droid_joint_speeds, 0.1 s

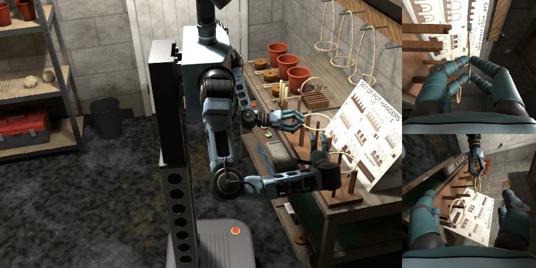R joints -7 52 -1 103 118 -78 -74, 391 -216 1010, 4 92 -39, 20 37 91, 112, tips 19 -66 131, 19 66 131, -19 66 131, -19 -66 131. L joints 21 43 -90 106 -75 -73 -63, 425 111 925, 99 -16 -1, 1 1 100, 0, tips 18 9 131, 19 -7 131, -19 -7 130, -19 8 130. Torso joints 795. Base. Camera 50 -1322 1931, -3 81 -59, 100 -1 -7

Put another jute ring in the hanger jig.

[0.00, 0.00, 0.00, 0.00, 0.00, 0.00, 0.00, 0.00, 0.000, 0.000, 0.000, 0.000, 0.000, 0.000, 0.000, 0.000, 0.000, 0.000, 0.000, 0.000, -0.02, -0.06, -0.01, -0.12, -0.04, 0.00, 0.07, 1.00, 0.000, 0.000, 0.000, 0.000, 0.000, 0.000, 0.000, 0.000, 0.000, 0.000, 0.000, 0.000, 0.000, 0.000, 0.000, 0.00]
